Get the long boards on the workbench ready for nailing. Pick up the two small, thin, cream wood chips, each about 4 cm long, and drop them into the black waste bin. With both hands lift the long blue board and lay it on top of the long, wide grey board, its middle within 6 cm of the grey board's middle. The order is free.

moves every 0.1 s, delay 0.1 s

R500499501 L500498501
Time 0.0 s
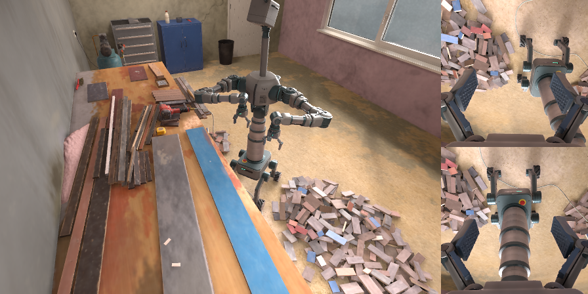C537 R538756651500600500414500551096e463710678 L585757586500600500414500551096e662711601

B502499502
B509498508
B517497516
B526495524
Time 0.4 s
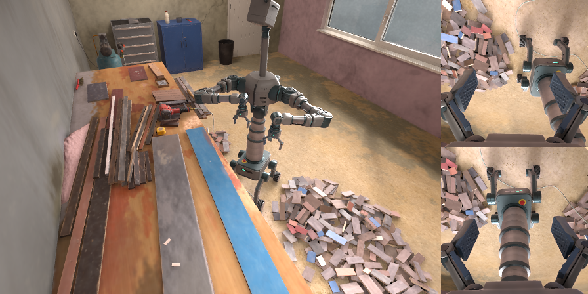C537 R538755649500600499413500549096e463710676 L586757585500600500413500549096e662711601

L498500500 B534493531
B541492537
B547491543
B554490549
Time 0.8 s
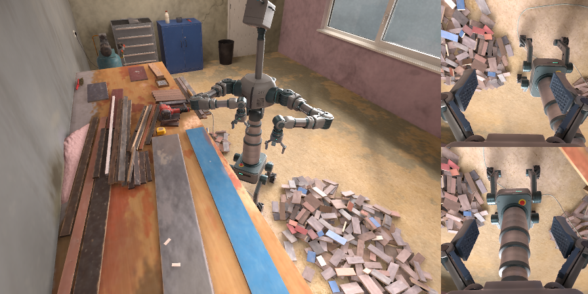C537 R534756632500600500408500540096e457710654 L588757573500600500408500540096e663711597

B559489554
B562489558
B565489560
B567489561
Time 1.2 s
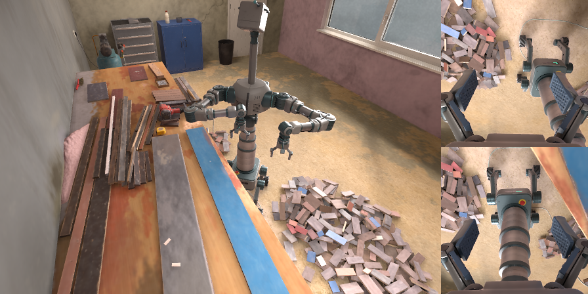C537 R532756601500600500402500522096e453710603 L596757553500600500402500521096e666712591

B567489562
B567489561
B566489560
B562489557
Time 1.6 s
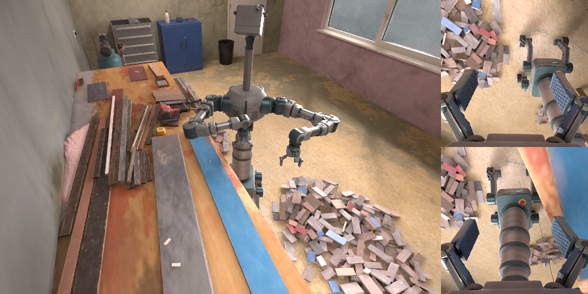C537 R536756574500600500400500505096e456710569 L607757538500600500400500505096e668712587

B558490554
R500498503 B554490549
L501498502 B548491544
B541492538
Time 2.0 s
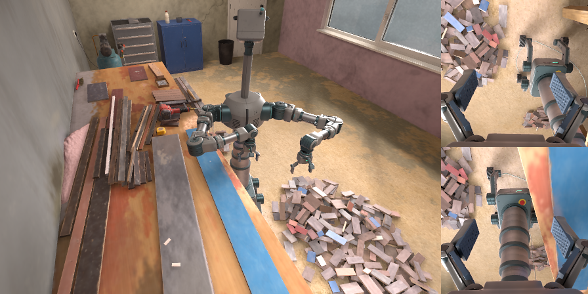C537 R543756548500600500401500489096e466710529 L619757524500600500401500489096e672711583

B534493531
B526495524
B517497517
B509498509
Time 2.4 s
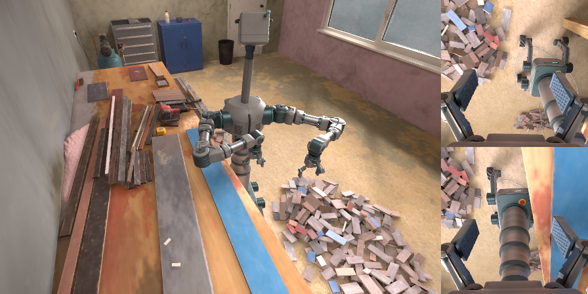C537 R550756534500600500402500479096e476710504 L628757517500600501402500479096e675711581

hold
hold
hold
hold
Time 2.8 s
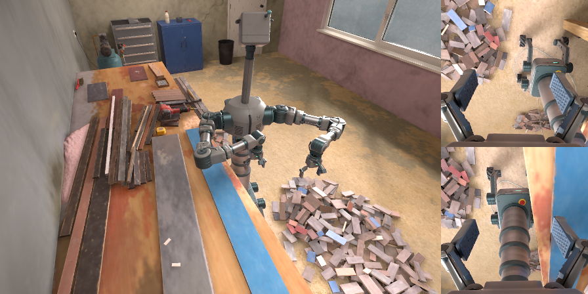C537 R550755534500600500402500479096e477710503 L628757518500600500402500479096e675711581

hold
R493500496500501500460
R486501491499502500460
R477503484499504500460
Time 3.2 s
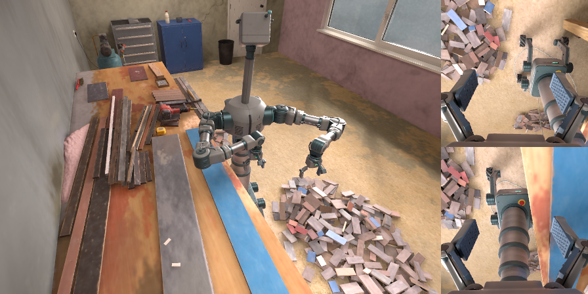C537 R548756533500600500402500480092e475710503 L628757517500600500402500479096e675711581

R469504477499506500460
R462505471498507500475
R458506468497508500500
R457507468497508500500
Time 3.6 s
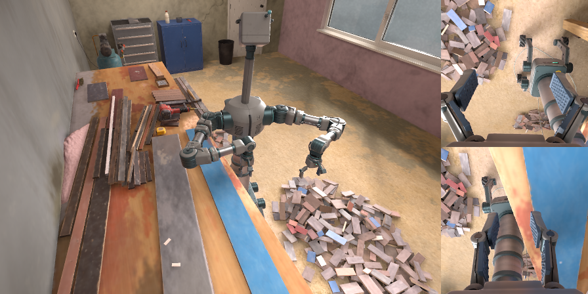C537 R534758521500600497401500489044e459712506 L628757517500600500402500479096e675711581

R457507468498508500500
R458506467498508500500
R458506467497508501500
R458507467497508501500
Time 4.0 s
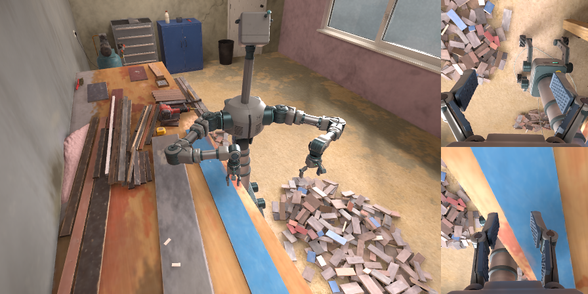C537 R516762506501600494400501502044e438714515 L628757517500600500402500479096e675711581

R458507468498508501500e473498520
R458506468498508501500
R458506467497508501500
R458507467497508500500
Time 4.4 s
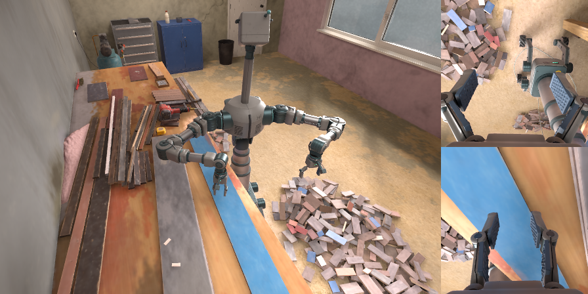C537 R497766491499600492401500514044e424714525 L628757517500600500402500479096e675711581

R458506467497508500500
R458506467497508501500
R459506468497508501500
R459506467497508501500
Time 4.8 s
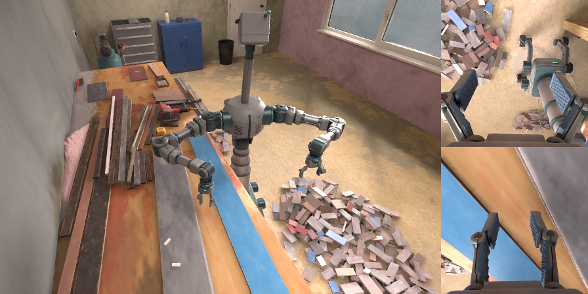C537 R478769476497599489404500526044e417714532 L628757517500600500402500479096e675711581

R459506467497508501500
R459506467497508501500
R459506467497508502500
R460506467497508502500e506501493
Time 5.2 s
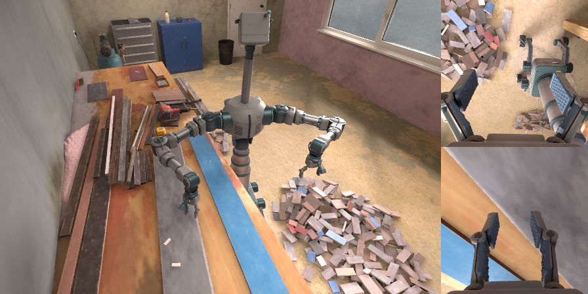C537 R459773461494599486408500538044e415715534 L628757517500600500402500479096e675711581

R461507468498508501500e508499491
R461506467497508501500e511502488
R462505468497508502500
R467504472497507502500
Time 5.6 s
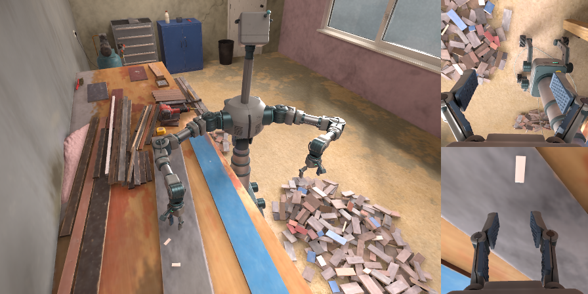C537 R441776446491598485413500549044e418716531 L628757517500600500402500479096e675711581

R474503477498505501500
R484501486498503501500
R493500493498502501500
R499498497
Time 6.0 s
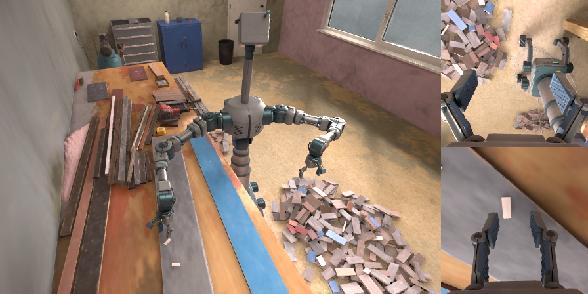C537 R430778438489598483417500555044e423717527 L628757517500600500402501479096e675711581

hold
hold
hold
hold
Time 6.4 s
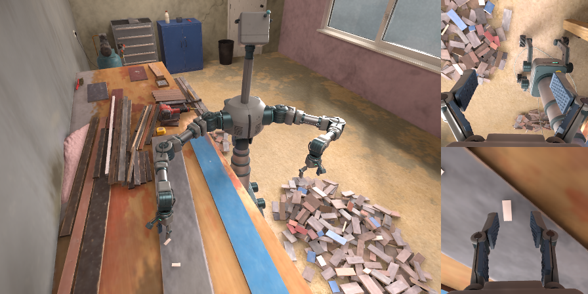C537 R430778437488598483417500556044e424717526 L628757517500600500402500479096e675711581

hold
R502497502
R502496502
hold
hold
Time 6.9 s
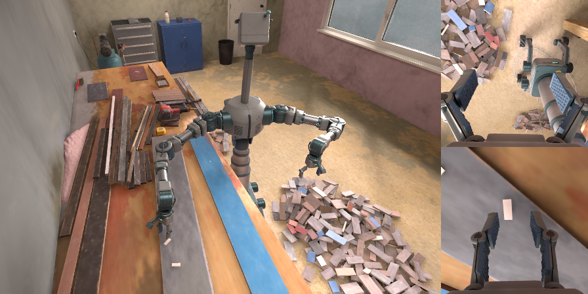C537 R430778437488598483417500556044e423717526 L628757517500600500402500479096e675711581

R501499501
R502501500
R502505498
R502511496
R503515495
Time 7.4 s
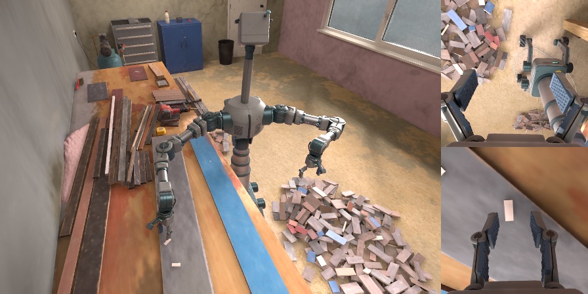C537 R431779436488598483417500556044e424718525 L628757517500600500402500479096e675711581

R503516495
R502514496
R502510499
R500505501
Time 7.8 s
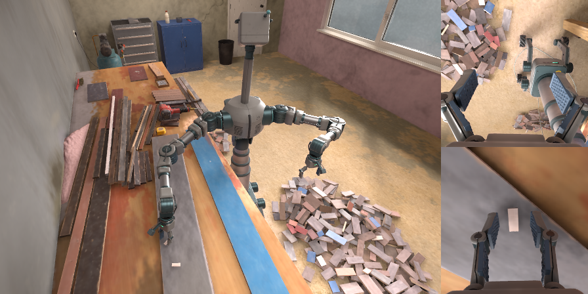C537 R432787434488598483417500556044e428721522 L628757517500600500402500479096e675711581

R500501501
R501499501
hold
R501498502
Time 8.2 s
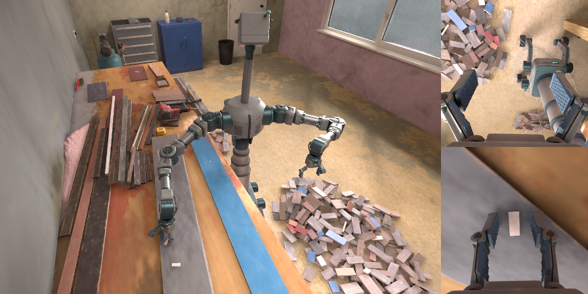C537 R432789433488598483417500556044e429722522 L628757517500600500402500479096e675711581

hold
hold
R501499501
R501501502
R501503502
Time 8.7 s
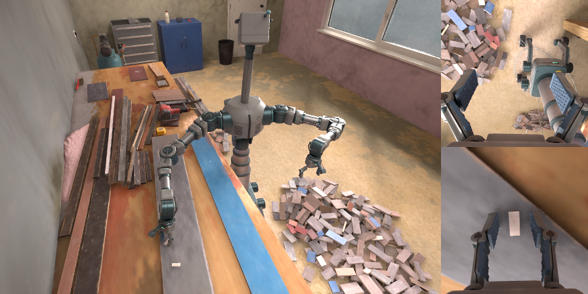C537 R432789434488598483417500556044e429722522 L628757517500600500402500479096e675711581

R501503502500499500460
R501502502500499500460
R500502503500500500460
R498503504501500501470
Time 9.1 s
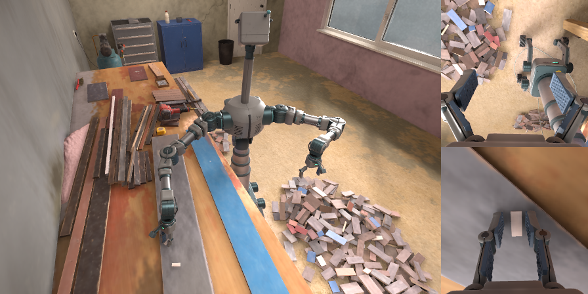C537 R433790434489598482417501555015e429723522 L628757517500600500402500479096e675711581

R498503503501500501500
hold
hold
R499499502
R499493502
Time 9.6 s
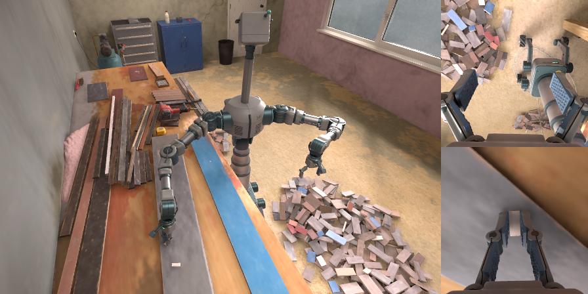C537 R432790434489598482417500555015e429723522 L628757517500600500402500479096e675711581

R501484503
R506476506500499500500
R515475511501496499500
R525477517502494499500
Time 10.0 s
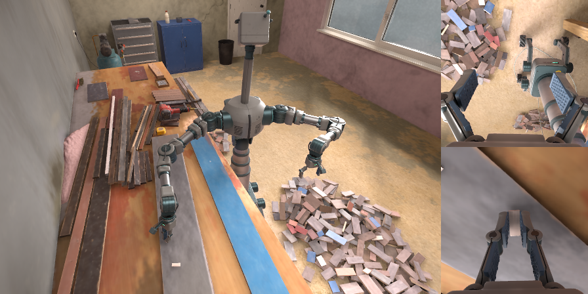C537 R434783436489598482416500554015e427720524 L627757517500600500402500479096e675711581

R534482523502492499500
R541485527503491498500
R545486529503490498500
R546486530503489498500
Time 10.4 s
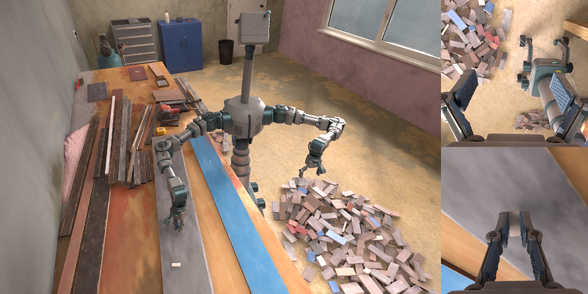C537 R450776446492598484410500543015e422717528 L628757517500600500402500479096e675711581

R546487530504489498500
R545487530504489499500e505495494
R546487530504489499500e507493492
R546487530504490499500e509497491
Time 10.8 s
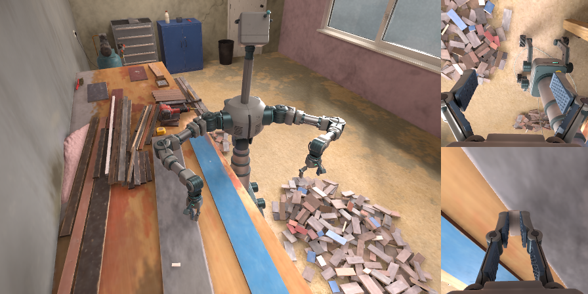C537 R472771460496599488403500525015e421714528 L628757517500600500402500479096e675712581

R546486529503490499500
R546486529503489499500
R546487530504489499500
R546487529504489499500
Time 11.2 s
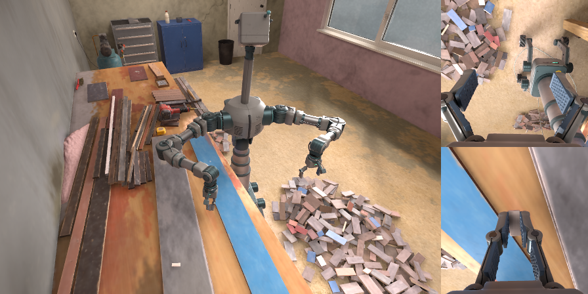C537 R489766471498600491401499511015e425714525 L628757517500600500402500479096e675712581

R546487529503489499500
R546487530503490500500
R545487530503490500500e529495481
R544487528503490500500e530494482
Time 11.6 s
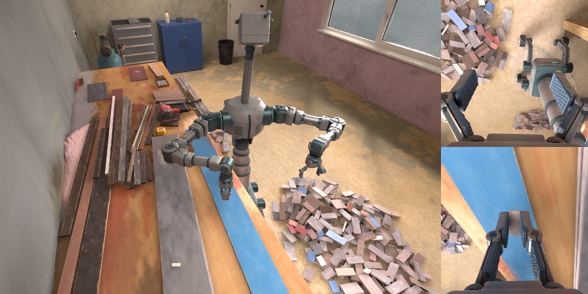C537 R509761484499600495400499495015e434713518 L628757517500600500402500479096e675712581

R539489526503491500500e530496484
R533490522503492499500
R523493516502494499500
R513495510501497500500
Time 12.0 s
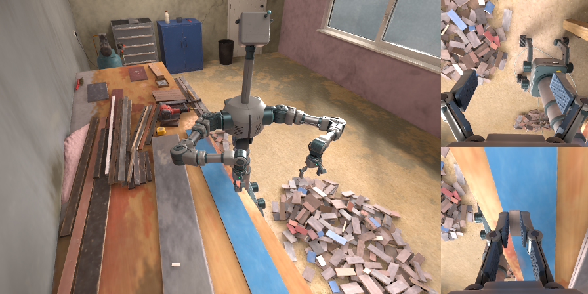C537 R526757494500600499402500482015e446711511 L628757517500600500402500479096e675711581

R505497505
hold
R499499500500499499500
hold
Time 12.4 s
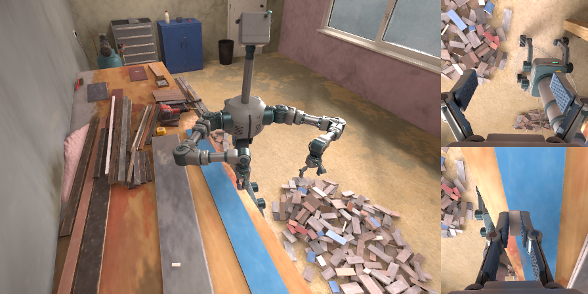C537 R528756496500600500402500480015e450710509 L628757517500600500402500479096e675711581

hold
R498499501
hold
B498500496
B490499485
B479498470
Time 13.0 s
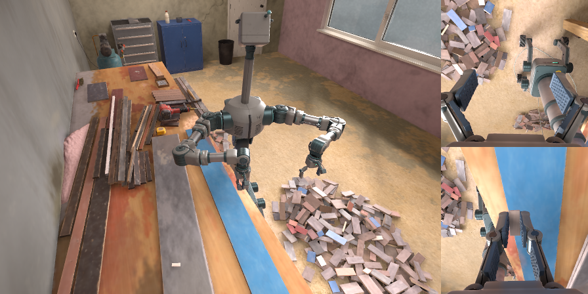C537 R528756496500600500402500480015e449711510 L628757517500600500402500479096e675711580

B469497455
B461497443
B456497436
B454498433
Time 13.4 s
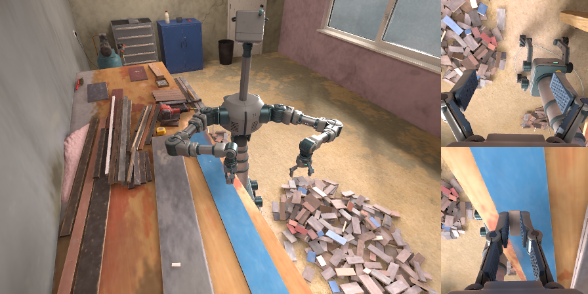C537 R510756511500600500400500493015e433711535 L611757518500600500400500492096e667711575

B455498434
B459498439
B465498449
B474498461
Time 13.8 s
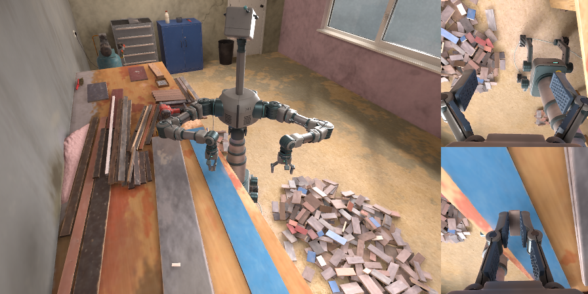C537 R485756538501600499401501513015e416711576 L587757525501600500401501512096e653711569

B484499476
B495499490
B500499494
B501498487
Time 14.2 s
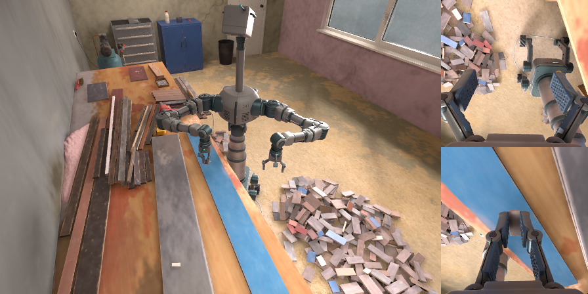C537 R477756550500600499402500521015e411711593 L577757529501600500402501520096e647711567

B500496476
B499494467
B499493459
R497499502 B499492451
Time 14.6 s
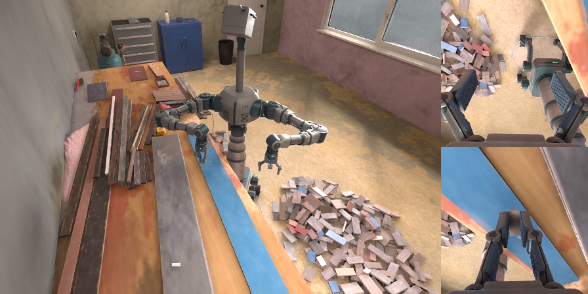C537 R470756553500600500404500527015e406711602 L569758525500600500404500527096e639711560

B498491443
B498490437
B498490432
B498489427
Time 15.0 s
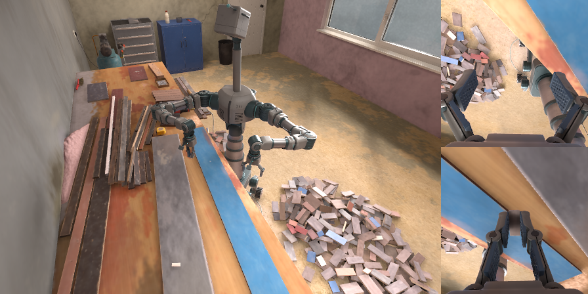C537 R450756567500600500410500544015e396711626 L542757523500600500410500543096e618711544

B497488424
B497488422
B497488421
B498488420
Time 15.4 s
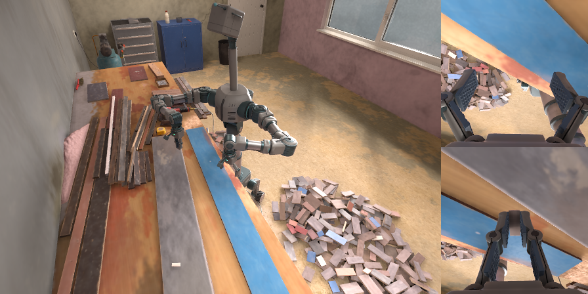C537 R428756590500600500422500563015e389711660 L508757526501600500422500563096e587711530

B498488422
B498488424
B498488427
B498489432
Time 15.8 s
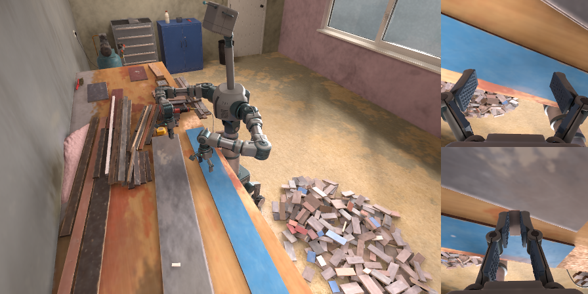C537 R412756619500600500440500580015e391711697 L474757538501600500439500580096e551711522

B498490438
B498492444
R501498500501500500500 B498493450
B499494458
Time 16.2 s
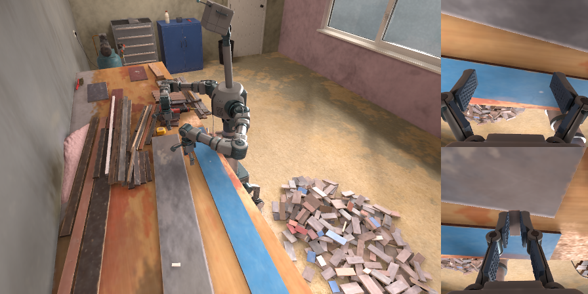C537 R404756646500600499457500590015e398711725 L449757554501600500456501590096e522711523

B499495467
B499496476
B500497485
B500499494
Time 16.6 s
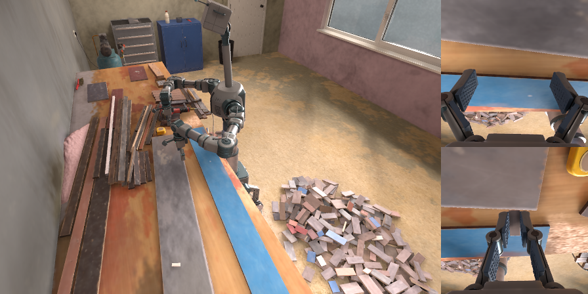C537 R402756660500600500467500594015e405710740 L437757564501600500466501594096e506711526

B499506496
B498518492
B497531486
B495542481
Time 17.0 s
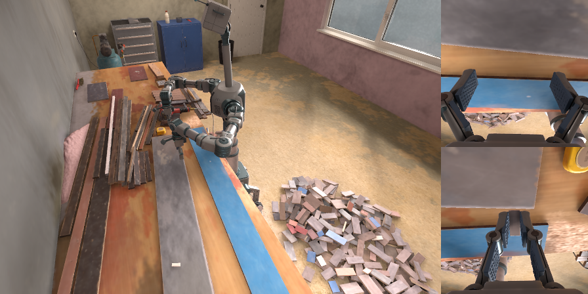C537 R403756662500600500469500595015e408710739 L435757565501600499468501595096e504711523

B494551477
B493557473
B493560471
B493561470
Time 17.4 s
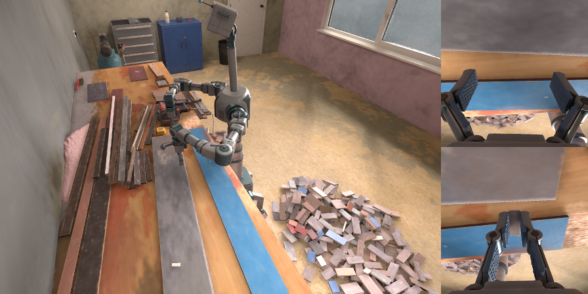C537 R412756648500600500476500597015e422710725 L438757549500600500475500597096e504712504

B494560471
B494556473
B494551475
B495543479
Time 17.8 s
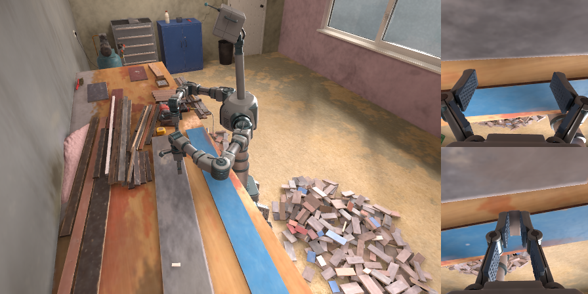C537 R423756631500600501485499599015e442710707 L438758530500600500485500599096e498711477

B497533484
B498521490
B499509496
hold
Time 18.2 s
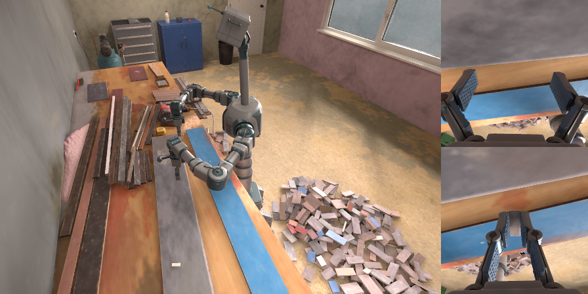C537 R427756623500600501489499599015e448711702 L438758521500600500489500599096e495711470

hold
R501499502499500500500
hold
hold
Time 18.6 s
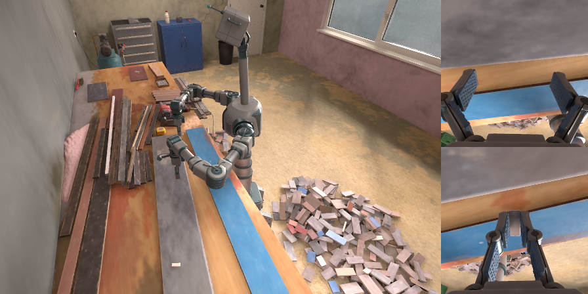C537 R426756625500600500490500599015e449711702 L438757524500600499489501599096e495711470

hold
hold
hold
R501499502
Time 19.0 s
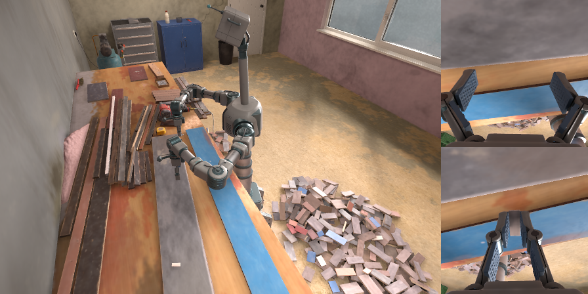C537 R427756623500600500490500599015e448711700 L438757522500600500489500599096e496711469

L501498501500500500472
R501499501 L501499495500498500500
L502501487500495501500
L503504476499491502500
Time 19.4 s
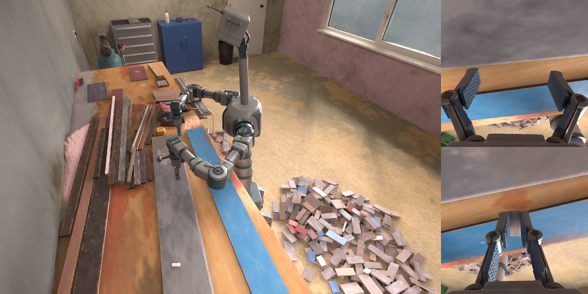C537 R427756624500600500490500599015e448711701 L438757521500600500488500599084e497712468

L504506465499487502500
L505507457500484502500
L505507452499482503500
L505508450499482503500
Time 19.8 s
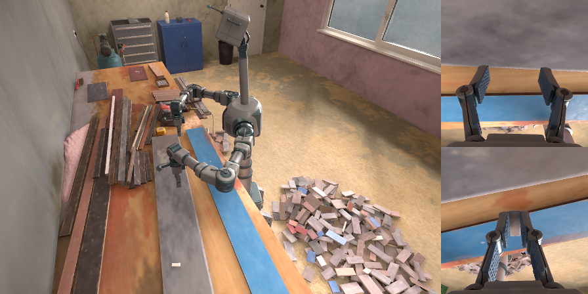C537 R427756624500600500490500599015e448711701 L439761506498600499469500595068e508712464

L505508450499482502500
L505508451498482502500
L504508451497482503500
L504508451497482503500
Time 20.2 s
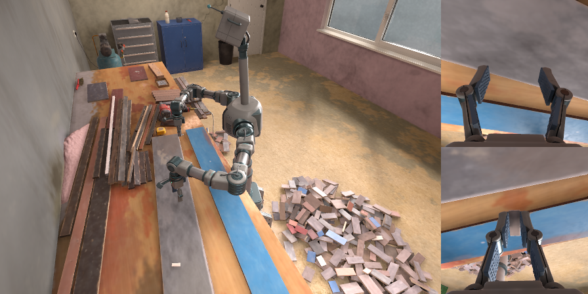C537 R427756623500600500490500599015e448711701 L441765484495600497444500583068e520712461

L505507451498482502500
L505507451498481502500
L504508451497481502500
L504508451497482502500
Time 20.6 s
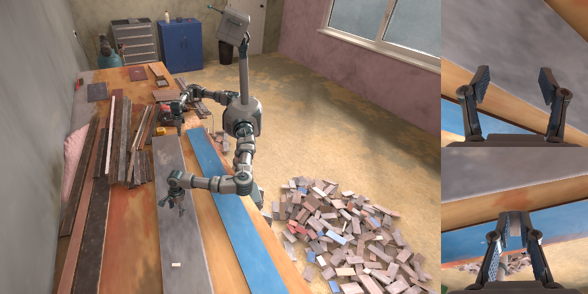C537 R427756623500600500490500599015e448711701 L443769461493599492423500564068e526712460

L504508451497482501500
L504508451497482501500
L504509452497482501500e488501501
L504508452497482501500
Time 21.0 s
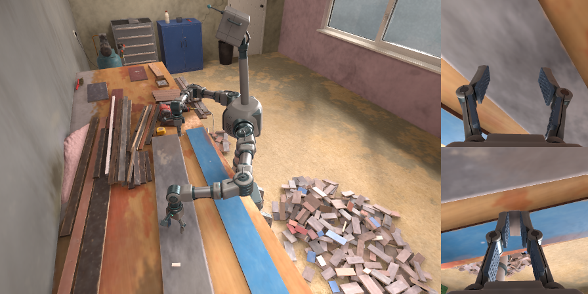C537 R427756623500600500490500599015e448711701 L445774438495599487408501540068e526713460

L503507452496482502500
L503508455496483501500
L502506460497485501500
L501504470497488501500
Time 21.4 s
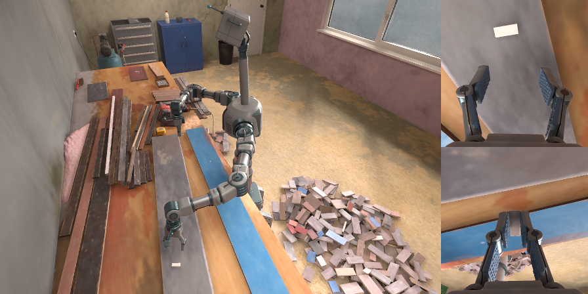C537 R427756623500600500490500599015e448711701 L446778416498598482401500513068e519714461

L501502481498492500500
L501500491
L500498499499499500500
hold
